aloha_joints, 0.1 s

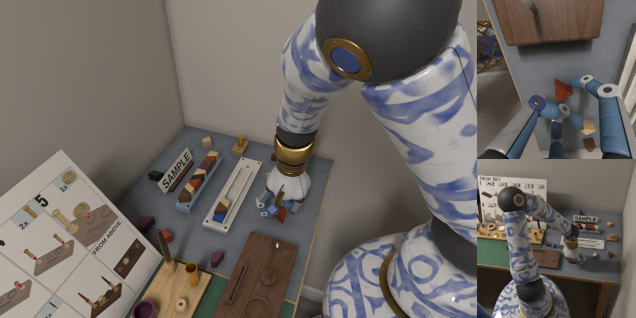R joints -12 34 -59 139 55 35 -40, 292 -196 25, 1 -1 -100, 62 -78 1, 49, tips 0 28 102, 30 17 147, -30 17 147. Torso joints 581. Base. Camera 348 259 606, 8 -73 -67, -100 -9 -2
[-0.204, 0.588, -1.021, 2.418, 0.965, 0.612, -0.697, 0.34, 0.000, 0.028, 0.102, 0.030, 0.017, 0.147, -0.030, 0.017, 0.147, 0.581, 0.000, 0.000, 0.000]

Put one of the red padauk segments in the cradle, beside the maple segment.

[-0.203, 0.588, -1.021, 2.418, 0.965, 0.612, -0.697, 0.32, 0.000, 0.028, 0.102, 0.026, 0.015, 0.146, -0.026, 0.015, 0.147, 0.581, 0.000, 0.000, 0.000]
